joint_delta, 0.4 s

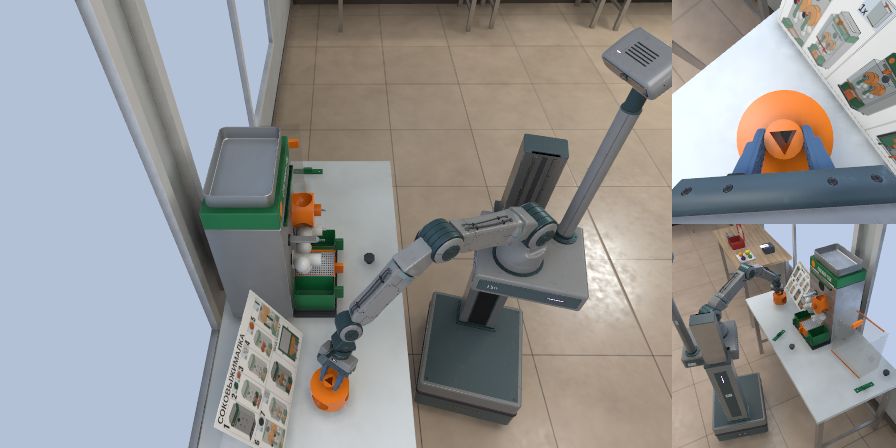R joints 49 65 3 68 20 25 -44, 578 -510 118, 39 -16 -91, -37 -93 0, 41. Torso joints 598. Base. Camera 1153 -323 1547, -63 -17 -76, -26 97 -1

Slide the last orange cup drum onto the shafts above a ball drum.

R491485493523508493521460
